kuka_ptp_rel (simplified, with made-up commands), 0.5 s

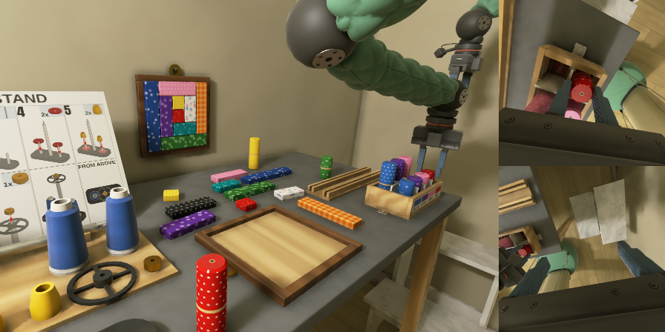R joints -40 126 2 127 89 -40 52, 545 -456 288, 0 0 -100, 0 -100 0, 110. L joints 61 8 -103 101 58 -81 20, 501 -215 84, 0 0 -100, -98 -19 0, 34. Torso joints 913. Base. Camera 232 692 317, 72 -63 -29, -65 -76 5

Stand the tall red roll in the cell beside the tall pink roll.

R: PTP_REL {A1 0.16, A2 -0.01, A3 -0.04, A4 0.03, A5 0.14, A6 -0.08, A7 -0.11}
L: PTP_REL {A1 0.93, A2 0.00, A3 -0.01, A4 0.78, A5 0.88, A6 -0.29, A7 0.54}
L: GRIP(52.5)
SET_torso({t1 -1.1})
